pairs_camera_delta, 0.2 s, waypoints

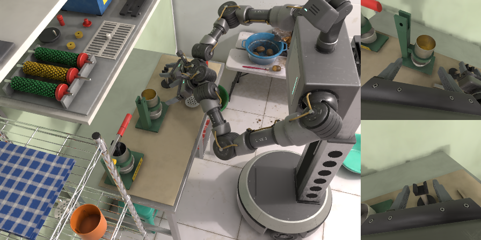R -78 -255 1764, -78 -3 62, 43 -74 51, 60. L -44 -118 1560, -71 32 63, 15 -80 58, 92. Base. Camera 1371, -7 -59 -80

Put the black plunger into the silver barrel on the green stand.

R: position x=-1 y=+0 z=+0 grip=-8 | L: position x=-1 y=+0 z=+0 | base forward=+0 left=+0 turn_left=+0.1
